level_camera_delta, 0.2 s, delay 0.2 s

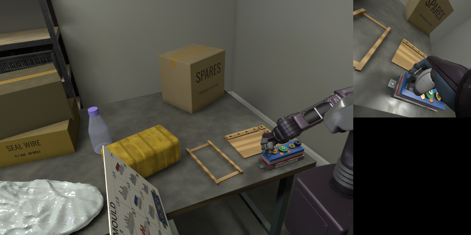R 318 667 791, 0 100 0, -13 0 99, 13, tips 9 25 104, 20 45 103, -1 56 105, -9 35 47, -18 35 43. Base. Camera 741, -4 52 85, 100 7 0

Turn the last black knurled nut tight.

R500500502500523500488t507535482i497490495m505478489r500500500l501499500 B500500500
